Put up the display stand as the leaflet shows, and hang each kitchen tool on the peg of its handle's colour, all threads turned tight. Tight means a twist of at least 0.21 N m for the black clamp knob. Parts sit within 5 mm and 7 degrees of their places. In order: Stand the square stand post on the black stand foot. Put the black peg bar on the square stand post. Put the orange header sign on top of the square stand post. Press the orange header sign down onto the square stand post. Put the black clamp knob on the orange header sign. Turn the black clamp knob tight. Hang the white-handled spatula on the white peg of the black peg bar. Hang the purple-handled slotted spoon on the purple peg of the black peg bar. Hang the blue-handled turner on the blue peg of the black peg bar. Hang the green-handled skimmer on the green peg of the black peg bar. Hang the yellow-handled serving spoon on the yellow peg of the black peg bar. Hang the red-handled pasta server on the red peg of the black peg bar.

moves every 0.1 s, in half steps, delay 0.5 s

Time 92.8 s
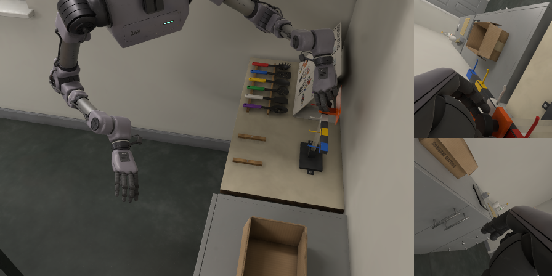C546 R429755438483585451552465422096t515488623i526605624m505606625r484606622l460602603e362710534 L603712500544589492519500598037t515478625i523427626m505427626r488458558l472461553e555692596

L502498508501558498500t502484495i499508497m500507497r500500497
L502498508501592498500t502483495l500500497
L502498508500604500500t501485495i499509497r500500497
L501498506501602503500t501483495i499510497m500508497r500500497l500500498
L503498507501600503500t501480494i499512497m500510496l500500498
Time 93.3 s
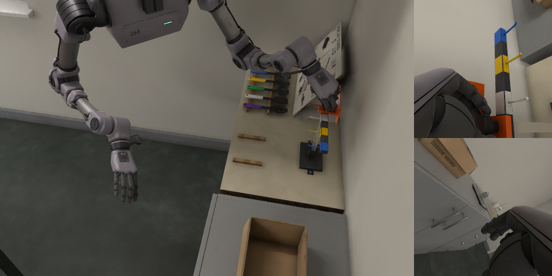C546 R429755437483585450552465422096t515488623i526605624m505606625r484606622l460602603e362710534 L603712499542589515465501594026t515474625i522433626m505432625r489460565l473462559e538709573

L507498507499600502500t502476492i499513496m500511496r500500497l500500498
L508498505498604503500l500500498
L506496502498606503500t501481494i499511497m500509497
L499496497498570503500t500493498i500504499m500503499r500500501l500499500
L498496496499522502500t500501500i500499500m500499500l500500501
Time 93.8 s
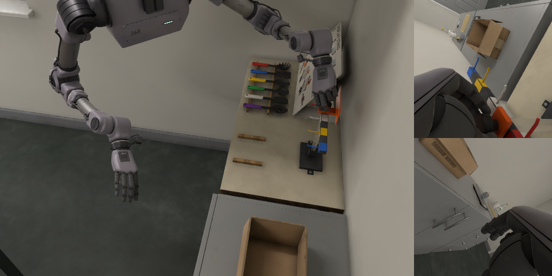C546 R429755438483585451552465422096t515488623i526605624m505606625r484606622l460602603e362710534 L603712500540589478552498585024t515472624i522433625m505432625r489460561l473462556e561682600

L497498501502464501500
L496500500503416499500t500501500i500499500r500500501
L492500497500398500500m500499500
L492500495497402501500t500502500i500497500m500498500
L492498490496400500500t500504500i500496500m500496500
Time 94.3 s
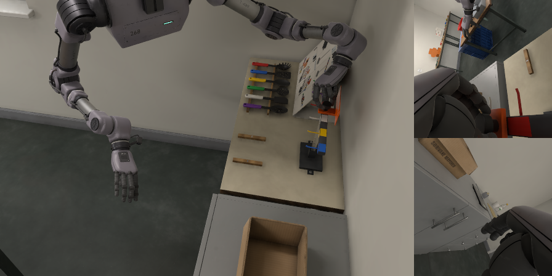C546 R429755437483585451552465422096t515488623i526605624m505606625r484606622l460602603e362710534 L604712500516589457594500534026t515473624i522432625m505432625r489460559l473462554e566682582

L493498488497400498500
L496498491497398498500t500496500i500505500m500504500r500500506l500500505
L501498491499394497500t500495500i500505500m500505500
L499498494501414498500i499505500m500505500
L495498497501456498500t500501500i500501500m500505500
